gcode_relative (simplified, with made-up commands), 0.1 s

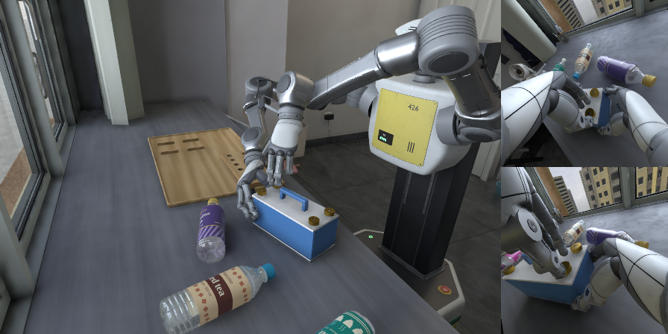R 673 61 40, -17 80 -57, 98 20 0, 84, tips 10 1 134, 27 105 137, 9 99 136, -11 46 60. L 648 57 122, 0 -2 -100, -67 -74 1, 25, tips 15 -30 135, 26 -71 135, 7 -71 135, -11 -44 71. Base. Camera 1076 702 521, -43 -79 -43, -88 48 0

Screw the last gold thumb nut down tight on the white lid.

T1 G91 G1 X0.0 Y0.0 Z0.0 A0.0 B0.0 C0.0 S69.6
T2 G91 G1 X0.0 Y0.0 Z0.0 A0.0 B0.0 C11.0 S24.4
